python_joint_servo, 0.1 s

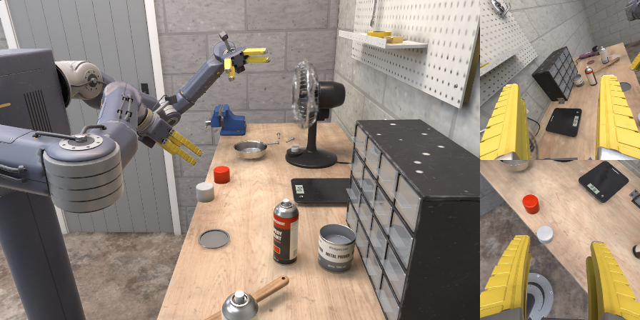R joints 83 -3 -89 123 -162 93 39, 385 252 195, 34 59 -73, 88 -48 2, 89. L joints 1 60 45 100 -81 88 -88, 470 556 401, 68 -73 -7, -70 -62 -36, 110. Camera 878 -536 553, -35 85 -39, 93 37 -3
right.servo_j([1.451, -0.046, -1.551, 2.153, -2.831, 1.617, 0.684])
right.gripper.move(0.089)
left.servo_j([0.020, 1.041, 0.777, 1.754, -1.418, 1.531, -1.535])
left.gripper.move(0.110)

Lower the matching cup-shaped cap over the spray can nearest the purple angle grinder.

right.servo_j([1.428, -0.123, -1.636, 2.041, -2.827, 1.550, 0.733])
left.servo_j([0.020, 1.040, 0.778, 1.753, -1.417, 1.532, -1.536])
